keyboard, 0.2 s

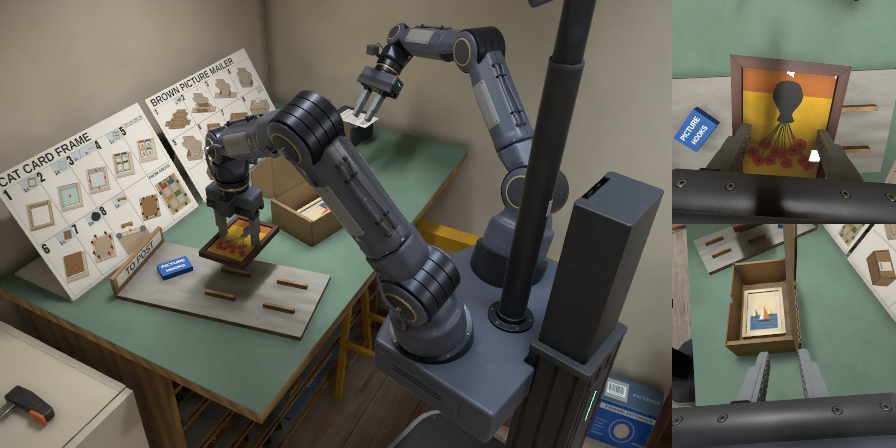R 70 725 1504, -48 71 -51, -73 0 69, 30. L -209 802 1076, 0 100 1, 91 0 -42, 69. Base. Camera 1803, 0 58 81, 100 0 0

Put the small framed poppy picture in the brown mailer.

L> d28 w38 e7 z2
